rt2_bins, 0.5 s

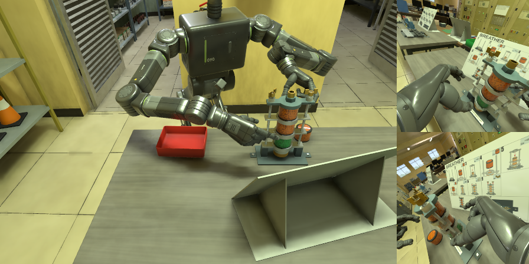R 605 -35 150, -13 88 -46, 99 15 1, 59, tips 15 -4 125, 15 97 125, 6 44 75, -10 40 66, -22 39 60. L 528 128 168, 56 -50 -66, -72 -69 -8, 67, tips 15 -6 125, 24 -88 126, 6 -87 125, -10 -41 66, -21 -39 60. Base. Camera 1150 -392 638, -77 19 -61, 29 95 -7

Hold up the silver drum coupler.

0 125 161 110 131 129 128 97 128 128 128 128 128 128 128 128 128 128 128 128 128 128 128 134 97 88 91 103 183 76 128 128 128 128 128 128 128 128 128 128 128 128 128 128 128 128 128 128
